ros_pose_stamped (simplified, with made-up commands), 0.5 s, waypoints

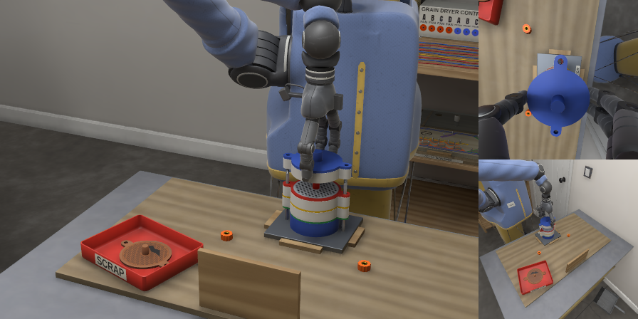R 559 -20 185, 0 0 -100, -97 24 0, 101, tips 0 -64 177, 15 60 178, -15 60 178. Base. Camera 2094 104 874, -90 -17 -41, -18 98 -1
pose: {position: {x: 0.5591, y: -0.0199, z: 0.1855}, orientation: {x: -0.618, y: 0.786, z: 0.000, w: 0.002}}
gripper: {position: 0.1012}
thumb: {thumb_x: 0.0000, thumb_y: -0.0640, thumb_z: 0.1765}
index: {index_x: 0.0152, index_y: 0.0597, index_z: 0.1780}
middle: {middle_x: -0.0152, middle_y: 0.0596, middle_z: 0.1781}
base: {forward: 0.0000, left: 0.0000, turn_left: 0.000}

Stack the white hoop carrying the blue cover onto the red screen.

pose: {position: {x: 0.5606, y: -0.0209, z: 0.1804}, orientation: {x: -0.614, y: 0.789, z: -0.002, w: 0.005}}
gripper: {position: 0.0862}
thumb: {thumb_x: 0.0000, thumb_y: -0.0465, thumb_z: 0.1765}
index: {index_x: 0.0152, index_y: 0.0451, index_z: 0.1779}
middle: {middle_x: -0.0152, middle_y: 0.0465, middle_z: 0.1780}
